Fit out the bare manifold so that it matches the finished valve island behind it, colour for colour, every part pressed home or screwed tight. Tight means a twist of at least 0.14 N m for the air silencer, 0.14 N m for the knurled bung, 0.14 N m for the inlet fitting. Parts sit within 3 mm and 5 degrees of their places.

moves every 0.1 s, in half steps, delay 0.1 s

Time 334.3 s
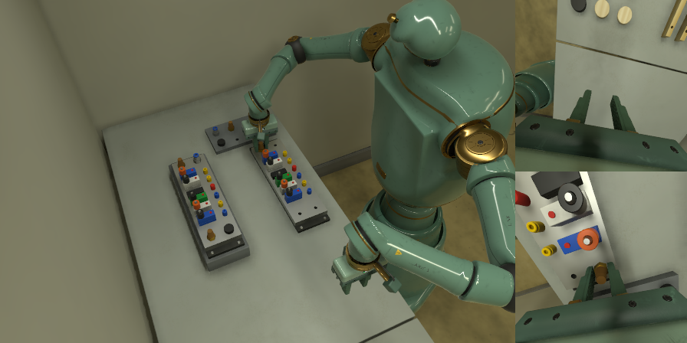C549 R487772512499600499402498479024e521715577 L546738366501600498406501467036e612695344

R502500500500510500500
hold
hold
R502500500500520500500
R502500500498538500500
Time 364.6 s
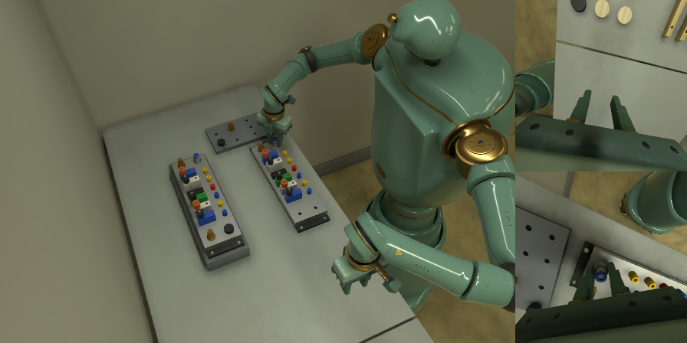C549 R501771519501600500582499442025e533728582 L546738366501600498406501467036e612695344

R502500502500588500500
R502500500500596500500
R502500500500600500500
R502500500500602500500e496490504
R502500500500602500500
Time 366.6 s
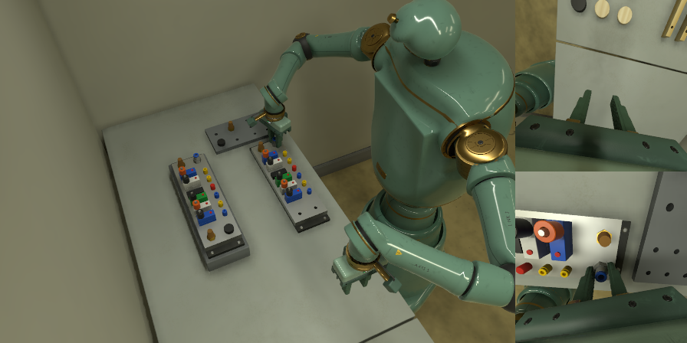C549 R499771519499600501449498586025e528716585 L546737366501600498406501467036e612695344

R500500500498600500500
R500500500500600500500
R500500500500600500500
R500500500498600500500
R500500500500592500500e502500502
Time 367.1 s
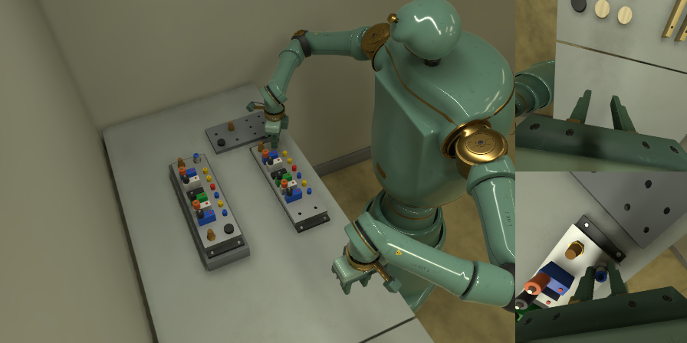C549 R499771519500600502527499596025e527714585 L546737366501600498406501467036e612695344

R500500500500582500500
R500500500500566502500
R500500500500546500500
R500500500500524500500
hold
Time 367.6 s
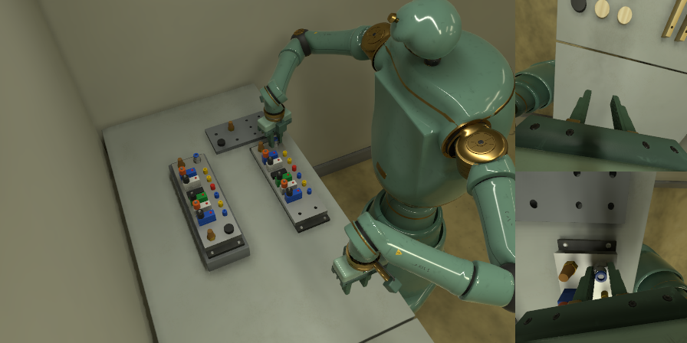C549 R500771519501600501581498559025e527714585 L546738366501600498406501467036e612695344

hold
R500500500500500500514
R500500502500500500509
hold
hold
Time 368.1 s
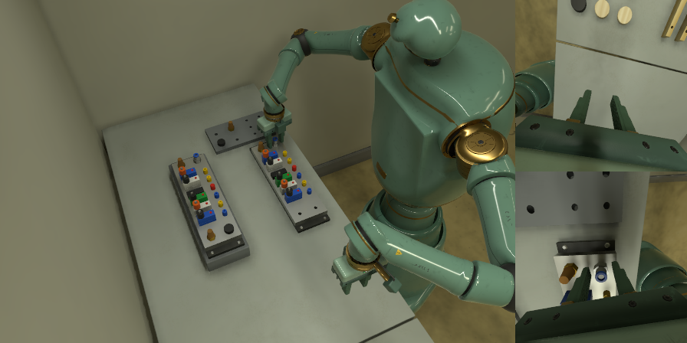C549 R500771519501600501583498556033e527713586 L546738366501600498406501467036e612695344

hold
hold
R500498500500484500500
R500498500500466500500
R502500500500444500500
R502500500500428500500
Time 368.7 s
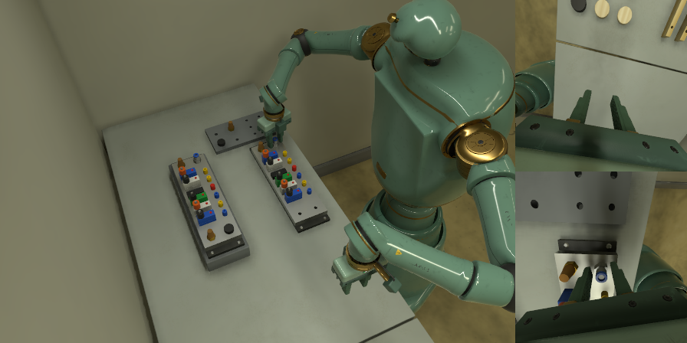C549 R499771519501600502573499569034e527714586 L546738366501600498406501467036e612695344

R502500500500414500500
R500500500500404500500
R500500500500400500500
R500500500500400500500
R502498500500400500500
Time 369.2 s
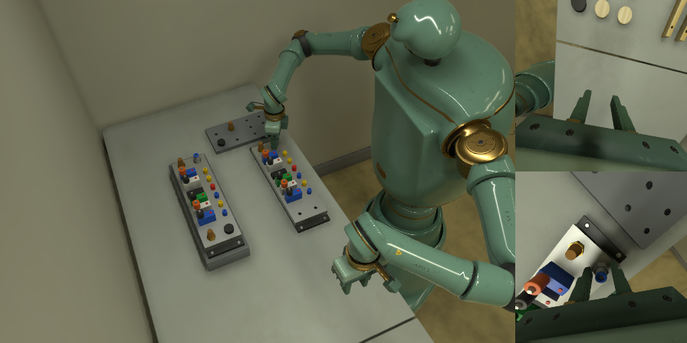C549 R499771519499600501499499600034e527715585 L546738366501600498406501467036e612695344

R500498500500400500500e506514500
R500498500500400500500
R502500500500400500500
R500498500500400500500
R502500500500400500500
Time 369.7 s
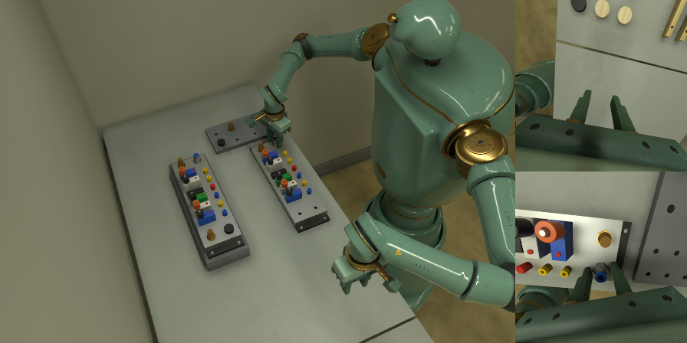C549 R499771518499600500421499561034e528718585 L546738366501600498406501467036e612695344

R500500500500400500500
R500500502500400502500
R500498502500400502500e506514496
R502500500500400500500
R500500498500400500500
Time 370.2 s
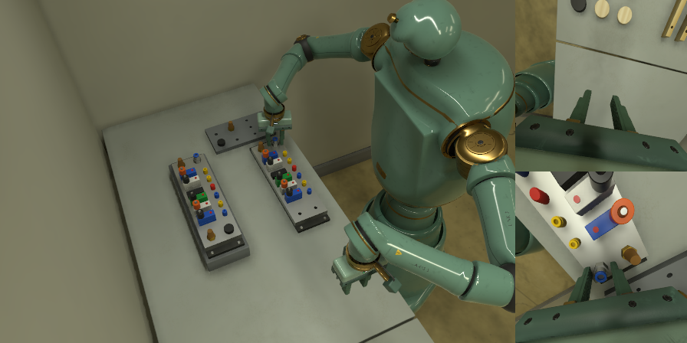C549 R499771518499600499403499475034e530721584 L546737366501600498406501467036e612695344

R500500500500400500500
R500498500500400502500
R500498500500400502500e506516496
R502500500500398500500
R500500500500400500500
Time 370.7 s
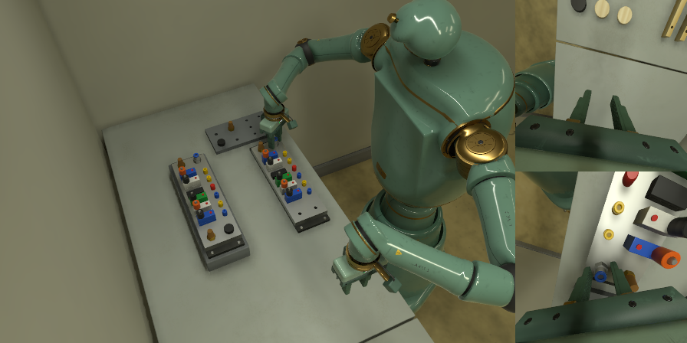C549 R500771518500600498460498408034e531724583 L546738366501600498406501467036e612695344

R500500500500400500500
R502498502500400502500
R502498502500400502500e508516494
R502500500500400500500
R502500500500408500500
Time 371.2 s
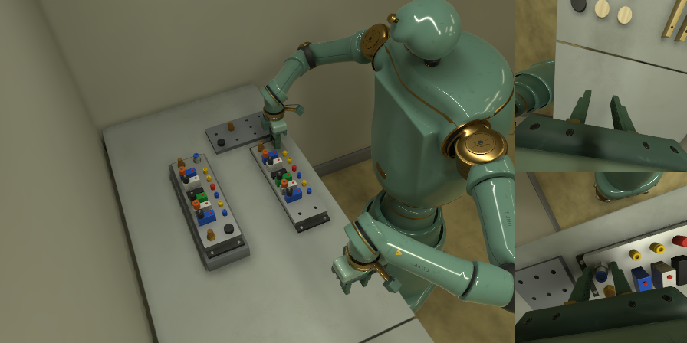C549 R501771518501600499548499412034e532727582 L546737366501600498406501467036e612695344

R500500500500418500500
R500498500500434502500
R500500500500454500500
R500500500500476500500
hold
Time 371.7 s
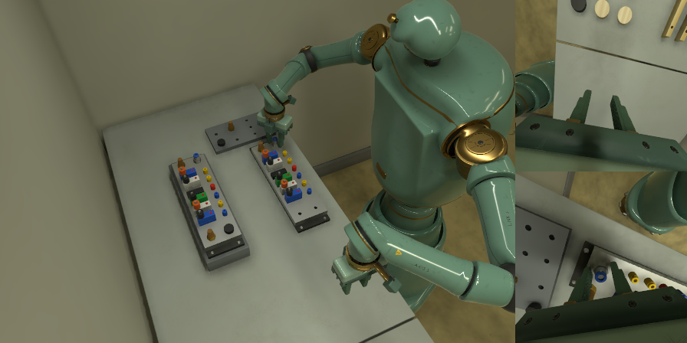C549 R501771519501600500589499455034e533729582 L546738366501600498406501467036e612695344

hold
R502498500500500500466
Re502506498
R500500502
hold
